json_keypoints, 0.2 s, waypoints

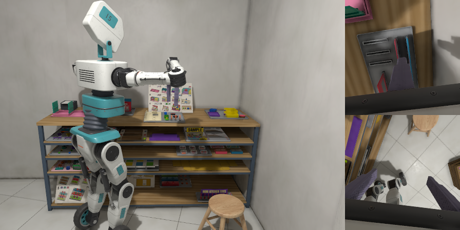R 348 -330 239, 0 0 -100, -48 -88 0, 128. L 468 568 191, 0 0 -100, 72 69 0, 0. Base. Camera -847 -1344 565, 74 62 -26, 65 -76 2
{"right": {"points": [348.0, -330.5, 359.1, 384.1, -265.6, 239.3, 312.5, -395.1, 238.9]}, "left": {"points": [468.7, 568.1, 310.9, 475.7, 574.7, 190.9, 461.2, 560.8, 191.0]}, "base": [0.0, 0.0, 0.000]}

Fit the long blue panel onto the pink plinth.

{"right": {"points": [347.7, -330.4, 359.3, 383.8, -265.5, 239.5, 312.2, -395.0, 239.2]}, "left": {"points": [471.8, 566.8, 308.9, 490.9, 585.0, 188.8, 451.8, 547.7, 189.1]}, "base": [-0.1, 0.0, 0.000]}
